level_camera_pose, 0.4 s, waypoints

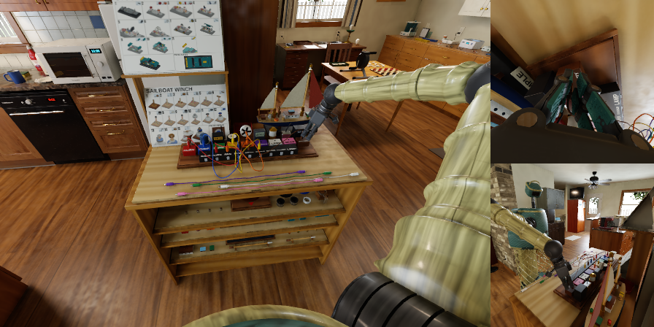R 307 529 863, -27 95 16, -54 -1 -84, 11. Base. Head -29 39. Camera 620, 0 64 77, 100 1 0
R577632466473595516446499416011 B500500500 E500500

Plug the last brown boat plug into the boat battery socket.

R577632466473595517446500416026
